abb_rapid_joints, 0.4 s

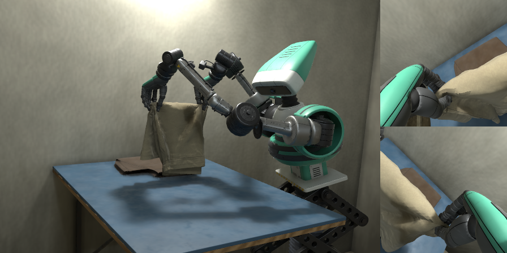R joints 158 19 -104 97 -70 115 -54, 453 -70 1089, -1 0 -100, 48 -88 0, 1, tips 16 33 124, 22 50 125, 4 50 126, -13 47 122, -27 49 109. L joints 109 2 -35 49 66 -97 -24, 648 -1 1087, 3 1 -100, -44 90 0, 1, tips 19 -42 122, 20 -60 126, 4 -56 125, -12 -51 122, -28 -52 110. Torso joints 136. Base. Camera 874 1558 1270, -22 -96 -15, -97 22 5
T_ROB_R: MoveAbsJ [158.0,19.2,-104.3,97.1,-69.8,114.7,-53.7], vmax, fine, tool0;
T_ROB_R: g_MoveTo 1.3;
T_ROB_R: Set_thumb [15.7,33.4,124.0];
T_ROB_R: Set_index [21.9,49.6,125.5];
T_ROB_R: Set_middle [3.8,49.7,126.3];
T_ROB_R: Set_ring [-12.6,46.5,121.8];
T_ROB_R: Set_little [-27.1,48.7,109.3];
T_ROB_L: MoveAbsJ [109.3,2.5,-35.0,48.9,66.3,-97.5,-24.5], vmax, fine, tool0;
T_ROB_L: g_MoveTo 0.9;
T_ROB_L: Set_thumb [19.3,-41.8,121.8];
T_ROB_L: Set_index [20.1,-59.7,126.2];
T_ROB_L: Set_middle [4.1,-55.8,125.4];
T_ROB_L: Set_ring [-12.5,-50.9,122.0];
T_ROB_L: Set_little [-28.0,-52.0,109.6];
Set_torso [136.0];
Set_base [0.0,0.0,0.0];

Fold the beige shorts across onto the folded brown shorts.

T_ROB_R: MoveAbsJ [156.8,15.7,-103.1,94.1,-70.7,113.6,-55.4], vmax, fine, tool0;
T_ROB_R: g_MoveTo 0.0;
T_ROB_R: Set_thumb [19.2,69.1,106.8];
T_ROB_R: Set_index [18.0,27.8,114.5];
T_ROB_R: Set_middle [5.0,37.4,119.5];
T_ROB_R: Set_ring [-12.6,47.2,121.7];
T_ROB_R: Set_little [-27.5,49.4,109.3];
T_ROB_L: MoveAbsJ [107.4,6.9,-33.9,53.9,65.8,-99.2,-22.3], vmax, fine, tool0;
T_ROB_L: g_MoveTo 0.0;
T_ROB_L: Set_thumb [20.0,-69.7,106.8];
T_ROB_L: Set_index [19.7,-36.5,116.3];
T_ROB_L: Set_middle [4.7,-45.5,120.2];
T_ROB_L: Set_ring [-12.2,-50.3,121.3];
T_ROB_L: Set_little [-27.9,-52.0,109.6];
Set_base [-2.2,-1.0,-2.9];
